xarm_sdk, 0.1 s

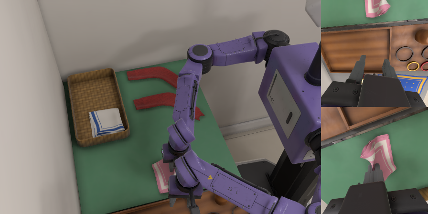R 518 67 842, 9 0 -100, 99 -6 9, 4. L 534 237 929, 9 0 -100, -98 19 -9, 44. Base. Camera 688 678 1976, -12 -61 -78, -98 19 1
right.set_servo_cartesian([518.3, 67.4, 841.9, 174.8, -0.1, 86.6])
right.set_gripper_position(34)
left.set_servo_cartesian([534.3, 236.8, 929.1, -174.9, 1.0, -100.8])
left.set_gripper_position(393)
base.move(0.0, 0.0, 0.0)

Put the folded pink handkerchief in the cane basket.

right.set_servo_cartesian([536.4, 34.6, 868.7, 174.3, 0.0, 89.1])
right.set_gripper_position(0)
left.set_servo_cartesian([534.4, 236.9, 928.8, -174.9, 1.0, -100.8])
